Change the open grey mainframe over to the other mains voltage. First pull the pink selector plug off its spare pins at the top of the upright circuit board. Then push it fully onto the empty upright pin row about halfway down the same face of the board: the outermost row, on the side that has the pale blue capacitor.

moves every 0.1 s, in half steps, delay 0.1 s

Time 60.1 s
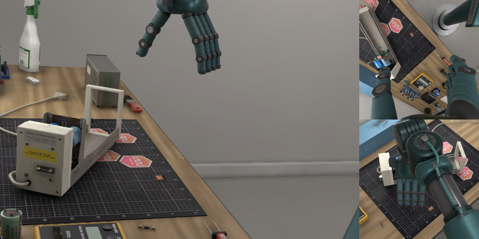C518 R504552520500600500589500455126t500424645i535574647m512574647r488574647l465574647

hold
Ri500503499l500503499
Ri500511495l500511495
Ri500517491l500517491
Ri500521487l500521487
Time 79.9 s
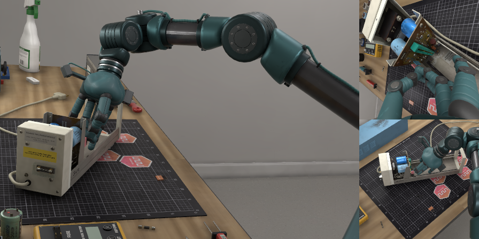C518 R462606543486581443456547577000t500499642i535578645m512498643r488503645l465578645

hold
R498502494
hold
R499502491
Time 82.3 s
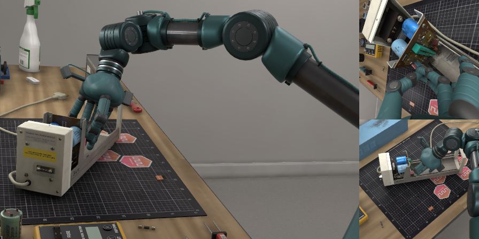C518 R462607541486581443456547577000t500496640i535591638m512504642r488512645l465591638

R500500504t500479503i500509493m500515502l500509493
R502500506t500489501
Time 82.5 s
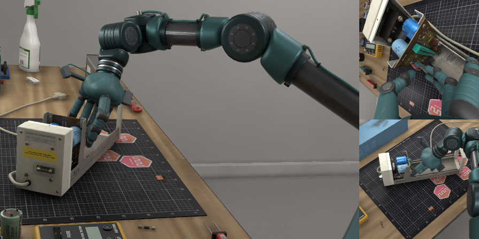C518 R462606542486581442455547576026t500479643i535599633m512522646r488524646l465599633

R503498508
R504496510t500498500
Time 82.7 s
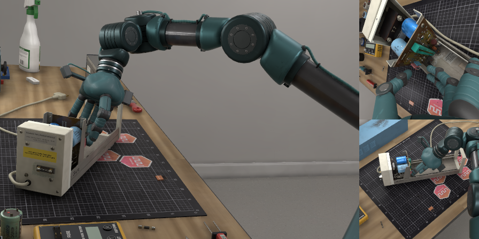C518 R462607542486581442455547576034t500473644i535602630m512525647r488526647l465602630

R505496511501500502500
R503494512503500505500
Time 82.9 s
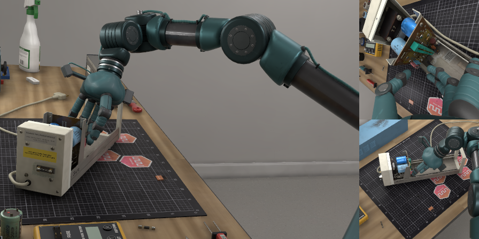C518 R462606543486581443455547576036t500472644i535602630m512526647r488526647l465602630

R504490514505502508500
R504486517508502512500
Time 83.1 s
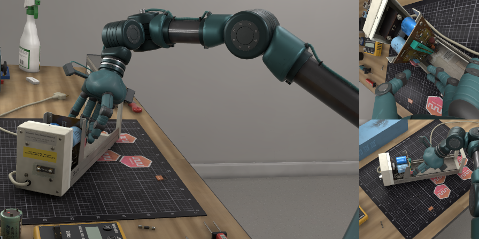C518 R462606544484581443454545577036t500472644i535602630m512526647r488526647l465602630

R507478519511502514500
R507470519512502516500
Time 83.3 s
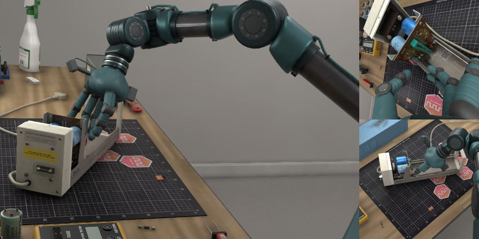C518 R463604546481581445453541578036t500472644i535602630m512526647r488526647l465602630

R509458518513502518500
R511450517513502518500
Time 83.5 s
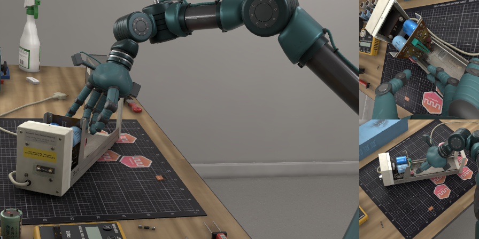C518 R463601548476582449452535580036t500472644i535602630m512526647r488526647l465602630

R509440514513502518500
R509434511512502516500
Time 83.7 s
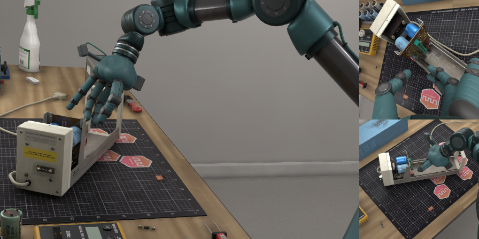C518 R464596550471583453450529582036t500472644i535602630m512526647r488526647l465602630

R507434507510502512500
R505434504508502509500
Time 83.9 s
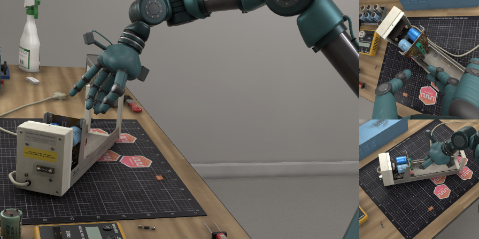C518 R465589551466583456449523583036t500472644i535602630m512526647r488526647l465602630

R504438502504502507500
R503448501503502505500
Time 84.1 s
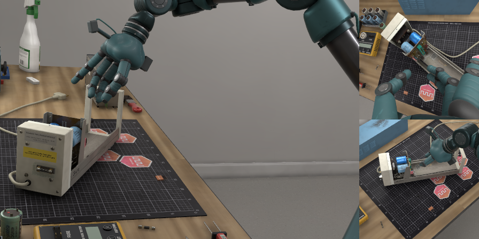C518 R465583551463583458449520584036t500472644i535602630m512526647r488526647l465602630

R503462501502500503500
R502478499
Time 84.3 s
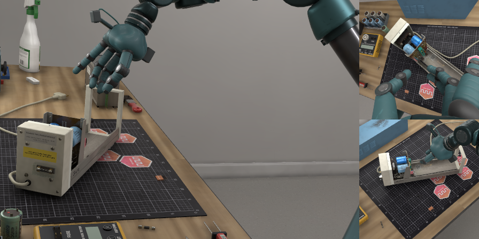C518 R466578551462583459449518584036t500472644i535602630m512526647r488526647l465602630

R500492500
hold
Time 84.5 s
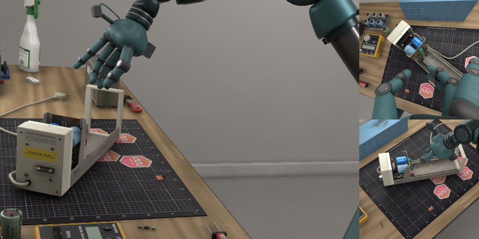C518 R466576551462583460449517584036t500472644i535602630m512526647r488526647l465602630

hold
hold
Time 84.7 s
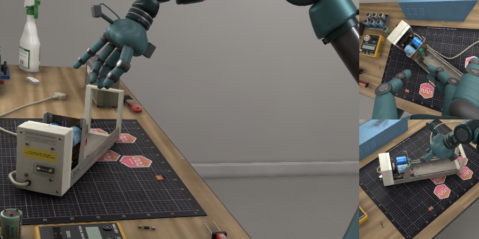C518 R466576551462583459449518584036t500472644i535602630m512526647r488526647l465602630

hold
hold
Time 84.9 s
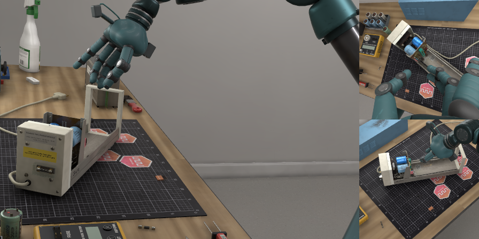C518 R466576551462583459449518584036t500472644i535602630m512526647r488526647l465602630

hold
hold
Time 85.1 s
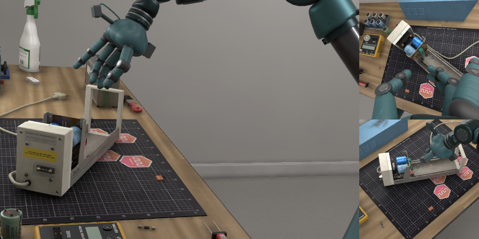C518 R466576551462583459449518584036t500472644i535602630m512526647r488526647l465602630

hold
hold
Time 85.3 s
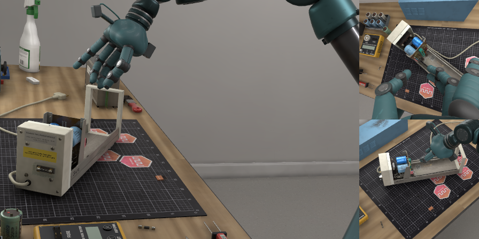C518 R466576551462583459449518584036t500472644i535602630m512526647r488526647l465602630

done
